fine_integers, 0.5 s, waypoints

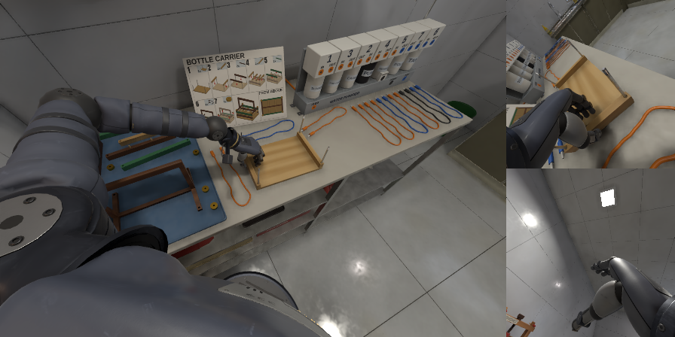R 418 18 908, 98 20 -2, 1 5 100, 96, tips 15 -12 123, 21 106 124, 4 106 125, -13 107 122, -28 104 102. L 511 222 45, 2 2 -100, -61 79 1, 31, tips 15 -24 125, 21 -70 125, 4 -70 125, -13 -70 122, -27 -72 109. Base. Head 25 55. Camera 116 30 644, 52 24 -82, 42 -91 0
41816,1765,90811,10799,13886,13046,9600,1494,-1203,12306,2112,10568,12423,395,10636,12531,-1255,10671,12162,-2816,10437,10222,51120,22159,4529,-10128,29518,220,3108,1524,-2379,12468,2136,-6961,12542,351,-7013,12499,-1288,-7047,12199,-2721,-7236,10910,0,0,0,4286,9612

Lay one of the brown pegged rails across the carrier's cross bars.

41774,1759,90820,10797,13885,13047,9600,1492,-1200,12307,2112,10562,12425,393,10631,12533,-1256,10666,12164,-2816,10434,10224,46740,30873,8818,-15439,27112,282,3102,1513,-2392,12467,2133,-6896,12537,351,-7021,12496,-1286,-7067,12203,-2726,-7252,10911,0,0,1,4311,9588
